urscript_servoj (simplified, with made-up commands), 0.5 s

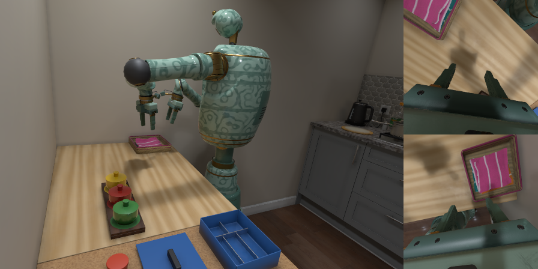R joints 37 9 -58 114 84 -138 72, 351 16 204, 17 17 -97, 78 -62 3, 67. L joints 78 64 -96 126 103 -86 -18, 338 243 215, -2 -13 -99, -96 28 -2, 67. Torso joints 449. Base. Camera -367 1201 537, 38 -88 -28, -90 -42 10
right: servoj([0.6399, 0.1513, -1.0137, 1.9940, 1.4716, -2.4141, 1.2572])
right: rq_move(99)
left: servoj([1.3638, 1.1195, -1.6696, 2.2053, 1.7937, -1.5091, -0.3139])
left: rq_move(99)
set_torso([0.449])
set_base([0.000, 0.000, 0.0000])

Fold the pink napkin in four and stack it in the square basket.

right: servoj([0.6592, 0.1376, -1.0420, 2.0217, 1.5363, -2.4499, 1.3495])
right: rq_move(92)
left: servoj([1.3800, 1.2403, -1.6768, 2.3057, 1.8162, -1.5512, -0.2698])
left: rq_move(92)
set_base([0.000, 0.000, -0.0001])
